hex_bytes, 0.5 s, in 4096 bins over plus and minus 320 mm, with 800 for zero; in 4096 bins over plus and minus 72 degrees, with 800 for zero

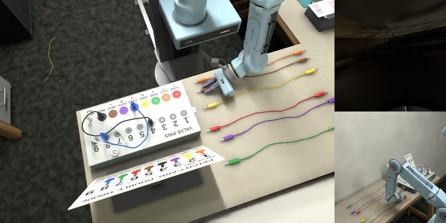R 100 767 452, -83 50 -26, 30 0 -96, 14. Camera 780, -6 91 42, 100 7 0

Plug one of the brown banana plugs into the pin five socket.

7938017C3800800800FFF
